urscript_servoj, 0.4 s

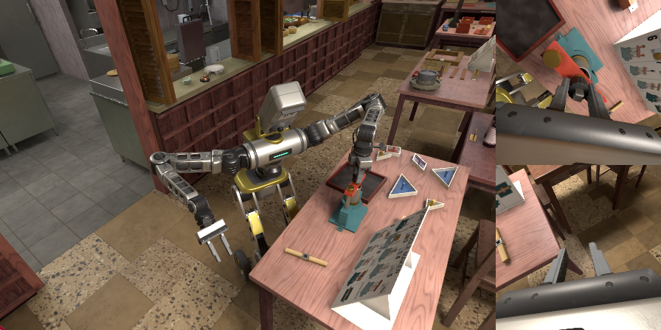R joints 71 113 -77 131 -101 33 17, 393 -402 114, 76 13 -64, 17 -99 0, 38. L joints 143 46 -119 108 -54 91 118, 377 206 229, 0 0 -100, 90 -43 0, 31. Torso joints 299. Base. Camera 1043 -550 1009, -74 31 -60, 42 90 -6
servoj([1.2322, 1.9676, -1.3390, 2.2911, -1.7627, 0.5697, 0.3017]) # right
rq_move(167) # right
servoj([2.4890, 0.8090, -2.0845, 1.8899, -0.9498, 1.5888, 2.0537]) # left
rq_move(183) # left
set_torso([0.299])
set_base([0.000, 0.000, 0.0000])

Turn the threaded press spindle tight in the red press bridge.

servoj([1.2322, 1.9673, -1.3391, 2.2922, -1.7654, 0.5700, 0.3043]) # right
servoj([2.3765, 0.8451, -1.9431, 1.8949, -1.0142, 1.6576, 1.2067]) # left
rq_move(253) # left
set_base([0.000, 0.000, 0.0004])
